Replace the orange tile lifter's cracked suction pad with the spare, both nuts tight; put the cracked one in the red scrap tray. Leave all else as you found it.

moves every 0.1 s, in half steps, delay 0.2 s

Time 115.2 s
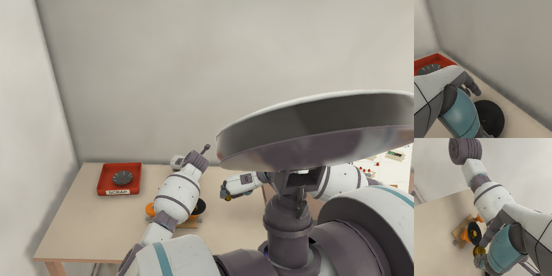C535 R527698449477586545403485479007t523538653i524576654m509556579e672665401 L486733518522588542589500454069t522503653i521381654m509446593e459703375

L500514500
hold
hold
hold
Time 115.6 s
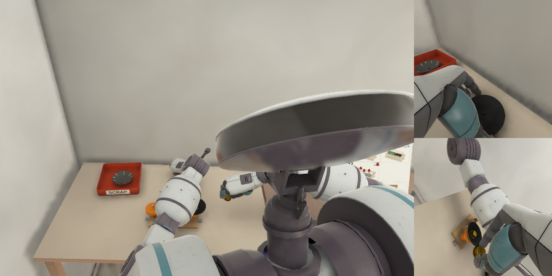C535 R527697449477586545403485479007t523538653i524576654m509556579e672665401 L486736519521588542589500455069t522503653i521381654m509446593e460704375

L499500499501500499500t500498500i500503500
Rt500512497i502489497 L500500497t500494500i500506500
Li500506500
Lt500495500i500506500
Lt500499500i500501500
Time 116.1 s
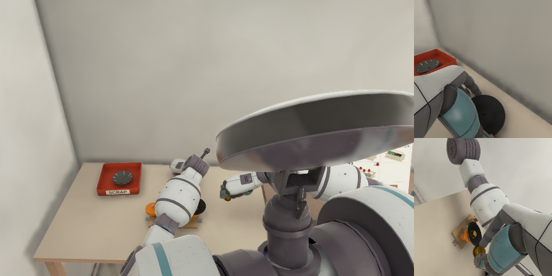C535 R527697449477586545403485479007t522538653i524576655m509556579e672665401 L486736518522588542589500455062t522498653i522386654m509446593e460704374

Lt500496501i500504501m500500499
Lt500495501i500505501m500500496
Lt500494501
Li500505500m500500496
Lm500500496
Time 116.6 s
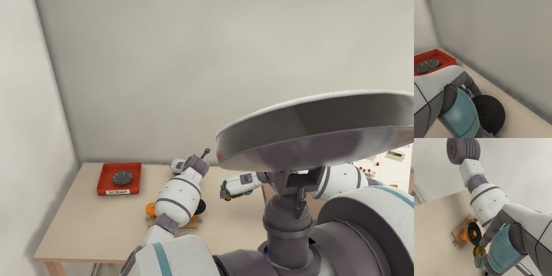C535 R527697449477586545403485479007t522538653i524576655m509556579e672665401 L486736518522588542589500455060t522497654i521388655m509446590e460704374

Lm500500496
Lm500500497
L500496500t499496500m500499497
L500478500t499497500m500499499e489494503
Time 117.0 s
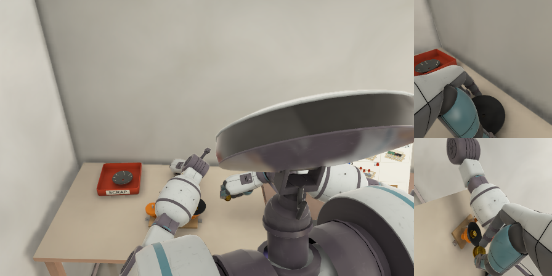C535 R527697449477586545403485479007t522538653i524576655m509556579e672665401 L486736518522588542589500455058t522496654i521389655m509446585e460704374

L499454499i500503501e486490506
L495426493t500498500m500500501e482486508
L494408483500502500500i500502500e479486505
L486400468m500500501e467490497
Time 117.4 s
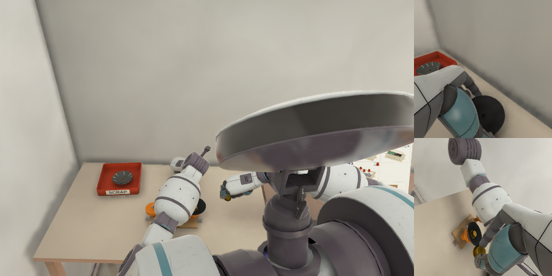C535 R527697449477586545403485479007t522538653i524576655m509556579e672665401 L486730518522588542589500455058t521496654i521389655m509445584e457702375

L477402451500502500500m500500501e460496488
L466412433500504500500e449504472
L458426421e431500463
L454446409499504499500e421502449
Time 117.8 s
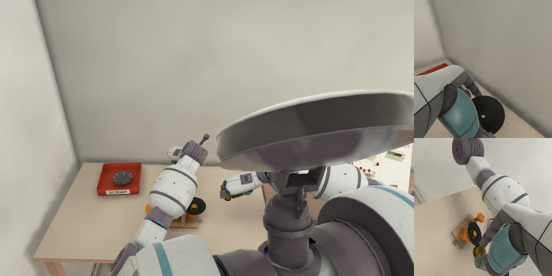C535 R527698449477586544403485479007t522538653i524576655m509556579e672665401 L483710510522588543589500454058t521496654i521390655m509445585e449702372

L452462401497506500500m500500501e425508437
L449478396497506500500e432516424
L447490395497506500500e436518416
L449502393499506499500e437518406
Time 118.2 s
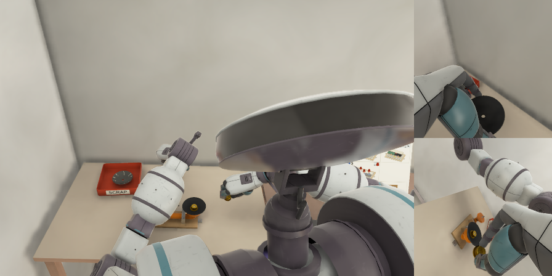C535 R527697449476586545403485479007t522539653i524576655m509556579e672665401 L473700491523588542587501450058t521496654i521390655m509445586e434703360

L449512393e438516399
L449524399499504501500
L452532407499506501500
L463540422
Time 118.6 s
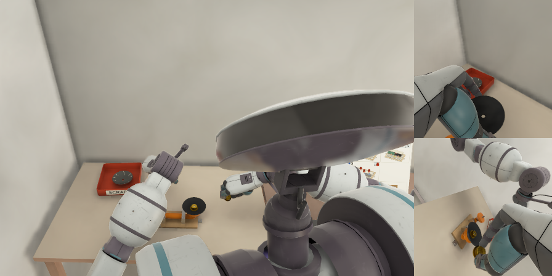C535 R527698449476586544403485479007t522539653i524576655m509556579e672665401 L463700469525587542585501448058t521496654i521390655m509445586e422707339

L472544442499502499500
L484542467499502499500e484502447
L492536488e492500471
L497522497
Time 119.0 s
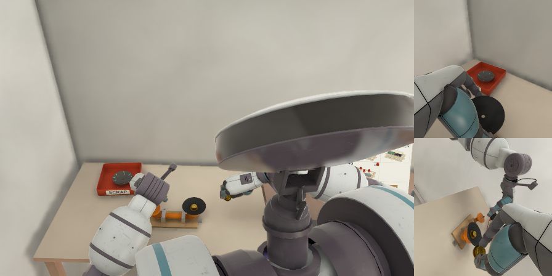C535 R527697449477586545403485479007t522539653i524576655m509556579e672665401 L456708455526588541584500446058t521496654i521390655m509445586e416708322

hold
L500500500
hold
hold
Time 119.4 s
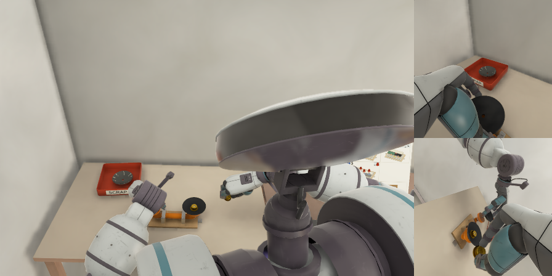C535 R527698449477586545403485479007t522539653i524576655m509556579e672665401 L455712454526588540584500445058t521496654i521390655m509445586e416708320

L501508501
L503514500
L501518499
L500514500
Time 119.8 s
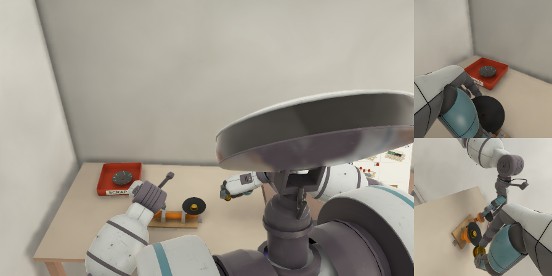C535 R527698449477586545403485479007t522539653i524576655m509556579e672665401 L455714454526588540584500445058t521496654i521390655m509445586e416709320

L500512500
L500508500
L500508500t501497500
L500502500
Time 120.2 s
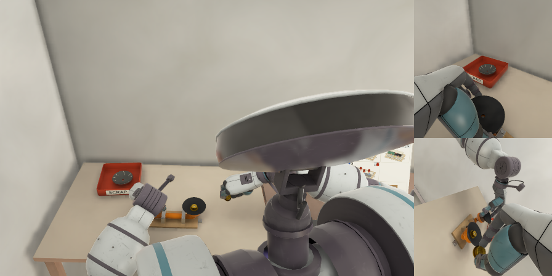C535 R527697449477586545403485479007t522539653i524576655m509556579e672665401 L455716454526588540584500445058t521496654i521390655m509445586e417710319

hold
Lt500498500i500502500
L500500500
L500504500i500503500
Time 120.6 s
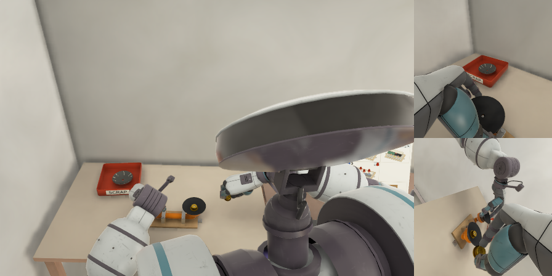C535 R527697449477586545403485479007t522539653i524576655m509556579e672665401 L455717454526588540584500445057t522495653i521390655m509445586e417710319

L500510500
L500512500
L500512500t500497500
L500508500
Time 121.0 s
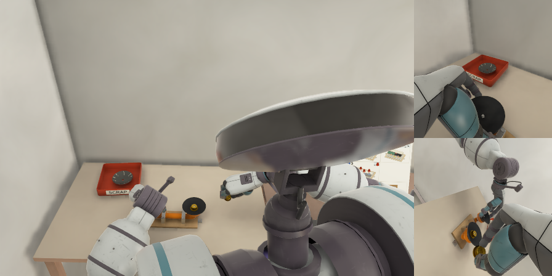C535 R527698449477586545403485479007t522539653i524576655m509556579e672665401 L455718454526588540584500445057t522495653i521391654m509445586e417710318

L500506500
hold
hold
L500500500
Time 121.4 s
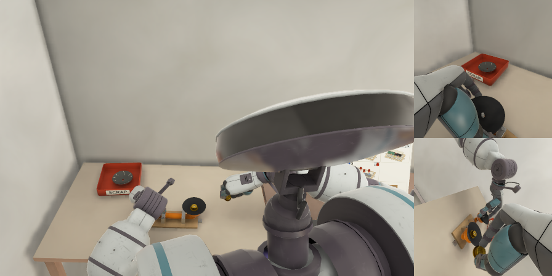C535 R527697449477586545403485479007t522539653i524576655m509556579e672665401 L455720454526588540584500445057t522495653i521391654m509445586e417710318

hold
hold
L500502500t500499500i500501500
Lt500501500i500499500
hold
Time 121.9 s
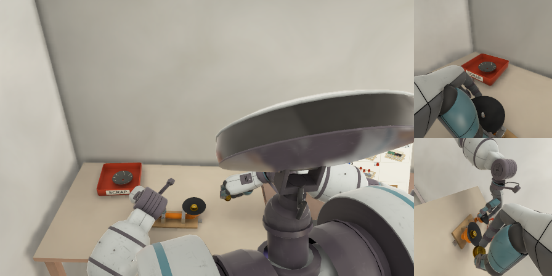C535 R527697449477586545403485479007t522539653i524576655m509556579e672665401 L455720454526588540584500445057t521495653i521391654m509445586e417711318

Lt500501500i500498500
Lt500501500
Lt500503500i500497500
Lt500508500i500493500m500500502
Lt500510500i500491500m500500504
Lt500506500m500500505
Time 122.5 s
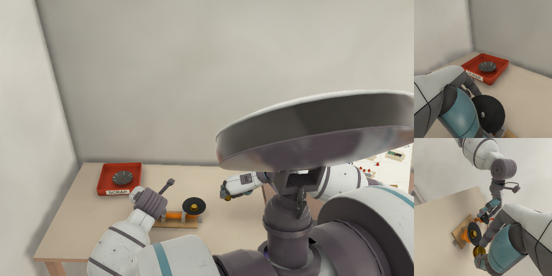C535 R527697449477586545403485479007t522539653i524576655m509556579e672665401 L455720454526588540584500445062t521498653i521387654m509445586e418711317

Lt500501500m500500504
hold
Lm500500502
hold
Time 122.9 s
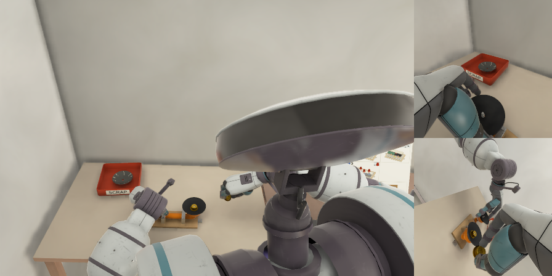C535 R527697449477586545403485479007t522539653i524576655m509556579e672665401 L455720454526588540584500445073t521505653i521379654m509445592e418711317

hold
L500486500
L499470499e491490513
L497450500e487486520
R497500500 L493440499500498503500e487484526
R485500502 L477428498500496508500e483478528
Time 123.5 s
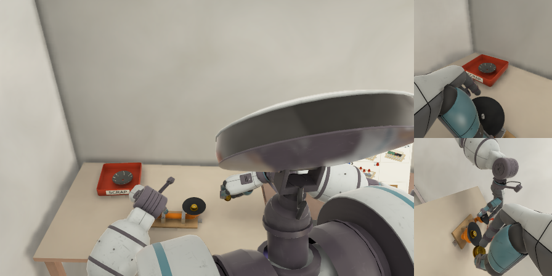C535 R527697449477586545403485479007t522539653i524576655m509556579e672665401 L455716454526588540584500445072t521505653i521379654m509445593e416709320

R468498503499498499500t502512497 L459424495501492514500e473472527
R444496505497496497500 L440424491501490520500
R424498506494492495500 L429428492501488523500
R407494510490486491500 L422430491500488524500
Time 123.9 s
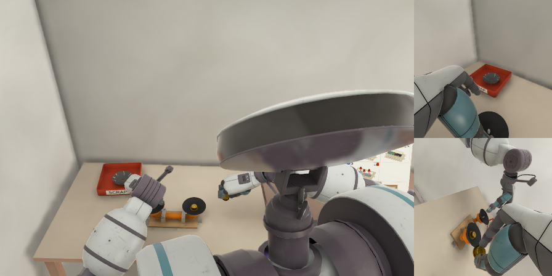C535 R522697450477587544404485478007t522539653i524576655m509556579e666670406 L449701453518589542586507449072t521505653i521379654m509445593e411704325

R397494511487482488500 L419438491500488524500e459456506
R390492513484480485500 L416442491501488523500e456456498
R389492512482476484500 L415444489501488523500e459458495
R390492513481474482500 L413450488501488523500e461460489
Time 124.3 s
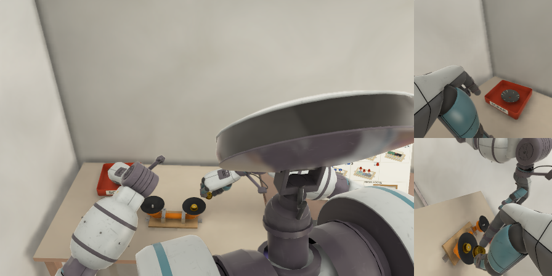C535 R503697451479591535405490469007t522539653i524576655m509556579e641677421 L432687451499590543587522456072t521505653i521379654m509445593e403695326

R393494513481474482500 L412452490502490521500e461460483
R396498513481474482500 L415462489502492518500e464464477
R400502511481474482500 L423472489501492514500e468470476
R404502512482476484500 L435476491500494511500
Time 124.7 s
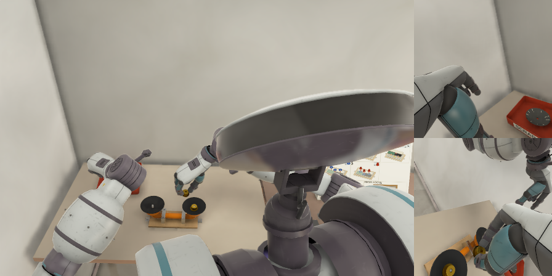C535 R480696453486597518412496453007t522539653i524576655m509556579e611675435 L413677449482588543586536463072t521505653i521379654m509445593e395687323

R411508511485478484500 L446484494502496507500
R425514507488482486500 L459494495
R439516507490486491500 L472496496500500503500
R458518505494492495500 L486496498
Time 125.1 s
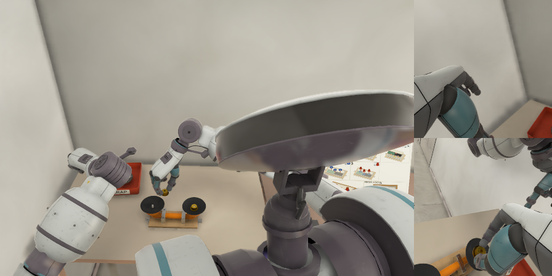C535 R461697454496600504421500438007t522539653i524576655m509556579e583670440 L400673448474587543585542467072t521505653i521379654m509445593e391683318

R475518504
R490512502
R499504501500500500500
hold
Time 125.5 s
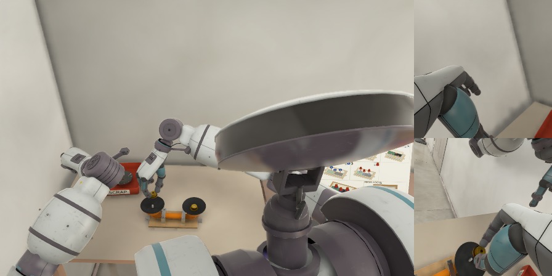C535 R453701455500600500425500434007t522539653i524576655m509556579e574669440 L397673447474587543584542466072t521505653i521379654m509445593e390682317

hold
R494516497
R490532499
R491546498
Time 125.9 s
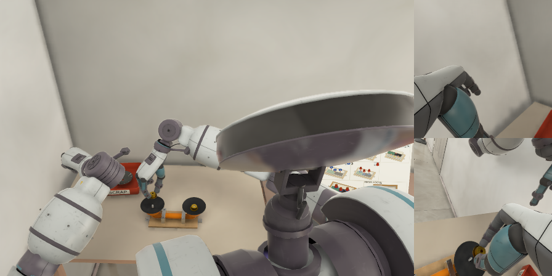C535 R453701455500600500425500434007t522539653i524576655m509556579e574670439 L397673447473586543584542466072t521505653i521379654m509445593e390682317

R494546500501500501500
R499542499
R500528500
R500514500 L501500499
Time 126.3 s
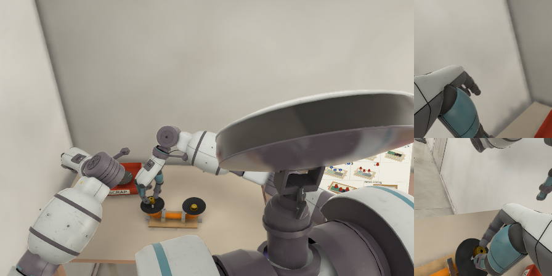C535 R452711455500600500425500434007t522539653i524576655m509556579e573674437 L397673447473587543584542466072t521505653i521379654m509445593e390683317

hold
hold
hold
R503502500
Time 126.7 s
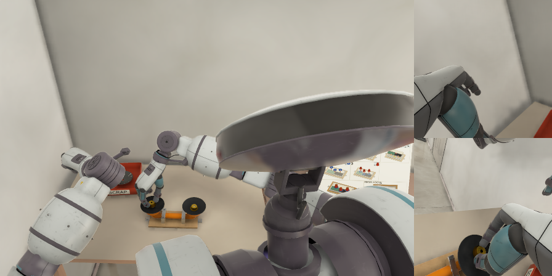C535 R452713455500600500425500434007t522539653i524576655m509556579e573675437 L397673447473586543584542466072t521505653i521379654m509445593e390683317

R503506500
R501510501
R501510501
R500498500
R500498500
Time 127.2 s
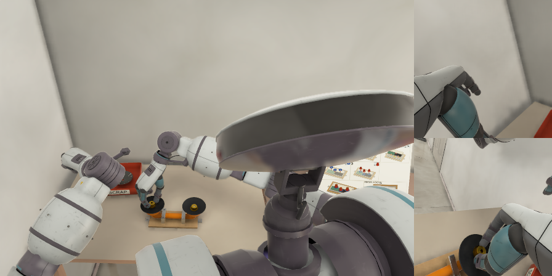C535 R452714455500600500425500434007t522539653i524576655m509556579e573675436 L397673447473586543584542466072t521505653i521379654m509445593e390683317

hold
hold
hold
hold
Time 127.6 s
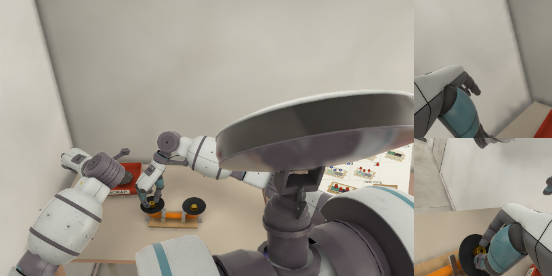C535 R452714455500600500425500434007t522539653i524576655m509556579e573675436 L397673447473586543584542466072t521505653i521379654m509445593e390683317

R501498501
R501494501
hold
R503498500
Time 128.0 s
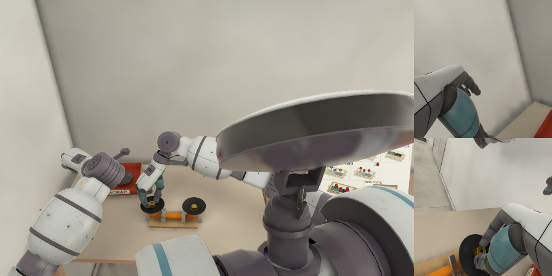C535 R452714455500600500425500434007t522539653i524576655m509556579e573675437 L397673447473586543584542466072t521505653i521379654m509445593e390683317

R503500500
hold
Rt500511497
hold
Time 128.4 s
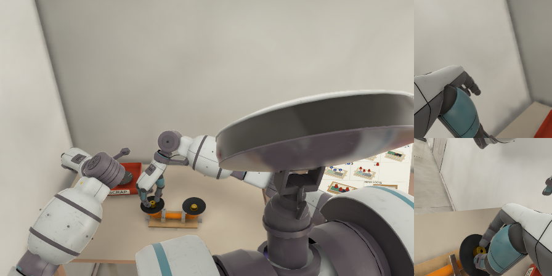C535 R453713455500600500425500434007t522539653i524576655m509556579e574675437 L397673447473586543584542466072t521505653i521379654m509445593e390683317

hold
R500504500
R499508499
R499510499
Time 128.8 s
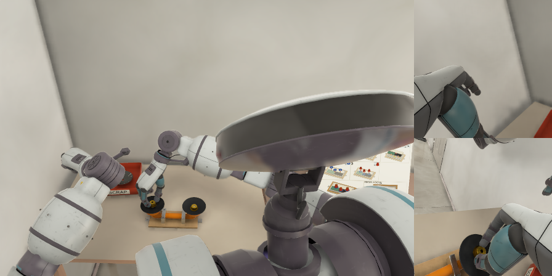C535 R452713455500600500425500434007t522539653i524576655m509556579e574675437 L397673447473586543584542466072t521505653i521379654m509445593e390683317

R500508500
R500508500
R500510500
R500510500
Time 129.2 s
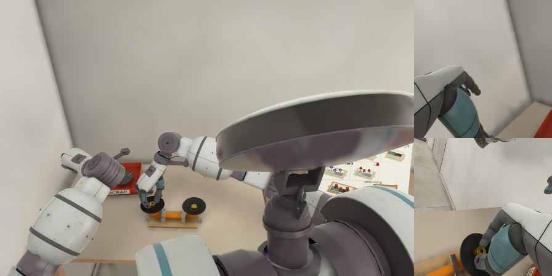C535 R452715455500600500425500434007t522539653i524576655m509556579e574676436 L397673447473586543584542466072t521505653i521379654m509445593e390683317

R500508500
R500500500
hold
hold
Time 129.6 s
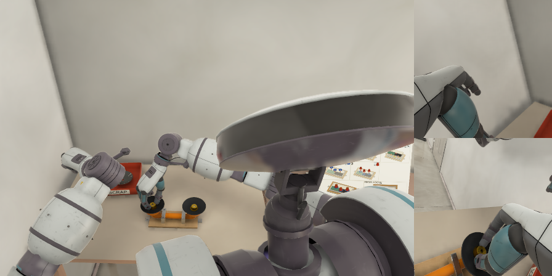C535 R452716455500600500425500434007t522539653i524576655m509556579e574676436 L397672447473586543584542466072t521505653i521379654m509445593e390683317

hold
hold
hold
R499500501500514500500
R499500501500528500500
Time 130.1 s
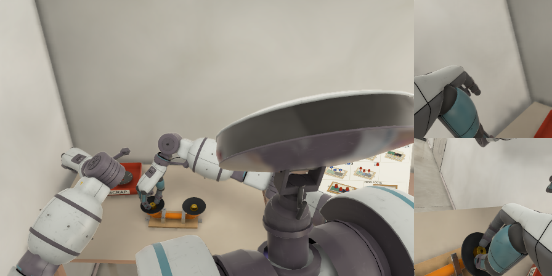C535 R452716455500600500425500434007t522539653i524576655m509556579e574676436 L397673447473586543584542466072t521505653i521379654m509445593e390683317

R500500500500546500500
R500502500500562500500
R500502500501576501500
R500502500501586501500
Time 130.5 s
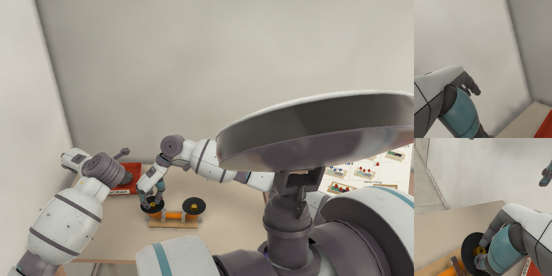C535 R452716455501600500411501454007t521538653i524576655m509556579e581679434 L397673447474586543584542466072t521505653i521379654m509445593e390683317

R500502500501590501500
R500502500501590501500t502512497
R500502500501592501500
R500502500503594500500
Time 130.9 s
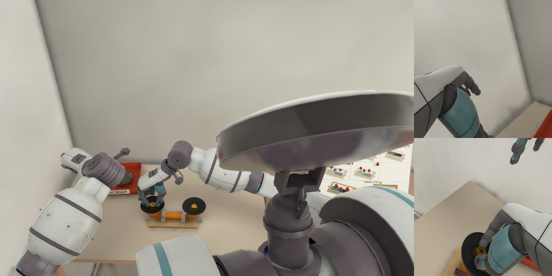C535 R453716455500600500401500513007t521538653i524576655m509556579e588686430 L397673447474586543584542466072t521505653i521379654m509445593e390683317

R500502500503588500500
R500500500503574500500
R500500500504556498500
R499502501503540497500
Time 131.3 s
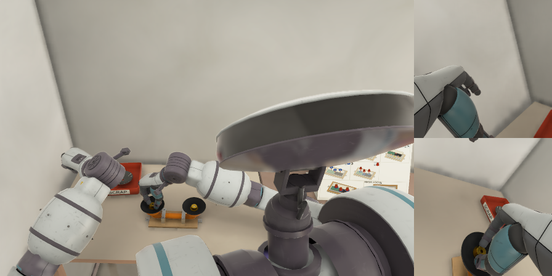C535 R453716455499600499428500569007t521538653i524576655m509556579e583695423 L397673447473586543584542466072t521505653i521379654m509445593e390683317

R499502501501524499500
R500502500501510499500
R500502500
R499502501500500497500
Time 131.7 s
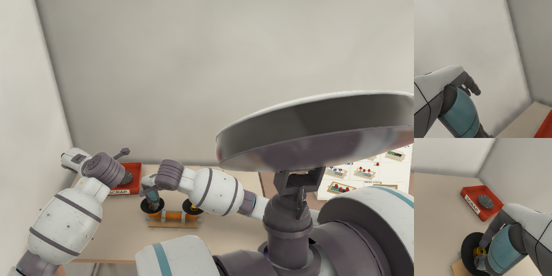C535 R453716455499600500448499585008t521538653i524575655m509556579e578698420 L397673447473586543584542466072t521505653i521379654m509445593e390683317

hold
hold
R500500500499500499500t502506499i501495499
R499498501496500496500t500499500i500499500
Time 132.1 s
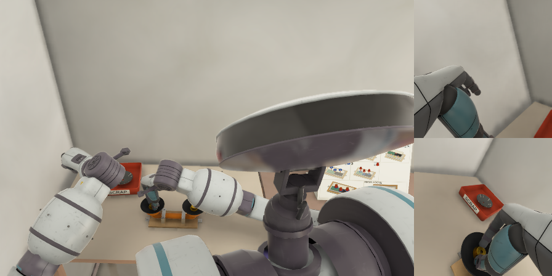C535 R453716455500600500448500586008t521537653i524575655m509556579e578698420 L397673447473586543584542466072t521505653i521379654m509445593e390683317

R497496503488500492500i500501500e482484513
R496496504481500488500t500499500
R497494506475500485500i500501500
R499494504471500481500t500499500e461460527
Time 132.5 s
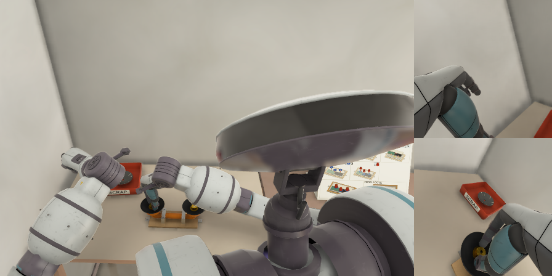C535 R453716455504600493449509585010t521536654i524577655m509556579e574695422 L397673447473586543584542466072t521505653i521379654m509445593e390683317

R499490501471500481500t500497500i499504500e470446538
R503490500475498485500i499503499e483442542
R521494501484492491500e513456536
R537496501493486496500i500500499e535474524
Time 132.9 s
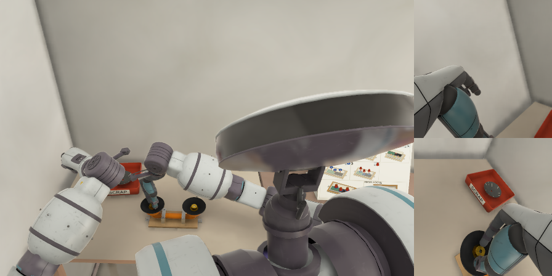C535 R453714455516595474450531581015t521534653i523581655m509556579e568686428 L397673447473586543584542466072t521505653i521379654m509445593e390683317

R539498490496482499500e542494511
R531500475497478500500i501496499
R513502466500474500500
R494502465500472500500i501496500
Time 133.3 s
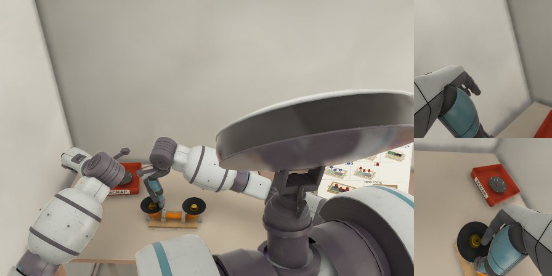C535 R460713453522594473442535574016t521533653i523583654m509556579e575683432 L397673447473587543584542466072t521505653i521379654m509445593e390683317

R476502473499470499500i501498500
R467502486499468499500
R465500506499468501500i500501501
R471500522499468501500i500502501
